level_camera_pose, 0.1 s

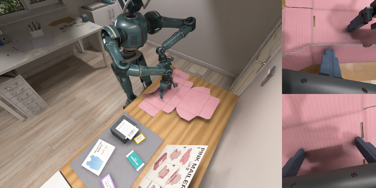R 183 785 686, 7 100 -6, -63 0 -78, 110. L 207 741 834, 31 86 -40, -80 0 -61, 0. Base. Camera 1621, -1 76 65, 100 1 0
R546696421507600494437500422110 L552685458531586460420500439000 B500500500

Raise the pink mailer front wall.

R545701422506600494439500421110 L546683463531586460420500439000
